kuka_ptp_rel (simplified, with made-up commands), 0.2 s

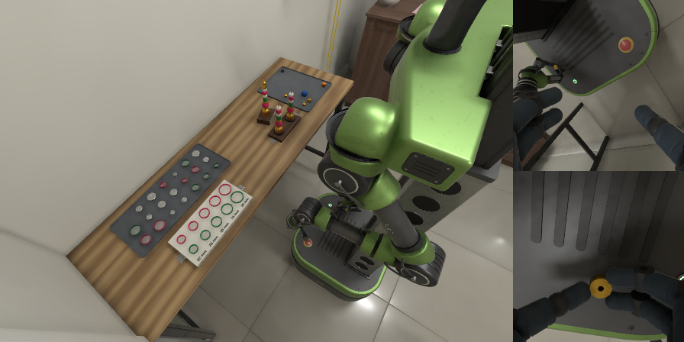R joints -65 -20 62 31 -73 31, 56 -145 277, 0 1 -100, 96 28 0, 12, tips 0 -15 130, 12 15 131, -12 13 130. L joints 0 -50 135 -6 -65 -127, 176 172 578, -11 -42 -90, 66 65 -38, 71, tips 0 45 145, 12 -43 146, -12 -43 147. Torso joints 403. Base. Camera 29 603 1629, 38 -42 -82, -82 -57 -8

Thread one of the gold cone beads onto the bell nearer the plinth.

R: PTP_REL {A1 0.01, A2 -0.40, A3 0.93, A4 -0.08, A5 -0.45, A6 0.28}
R: GRIP(8.0)
L: PTP_REL {A1 -0.05, A2 -0.10, A3 0.40, A4 0.00, A5 -0.30, A6 0.02}
L: GRIP(71.7)
SET_torso({t1 17.4})
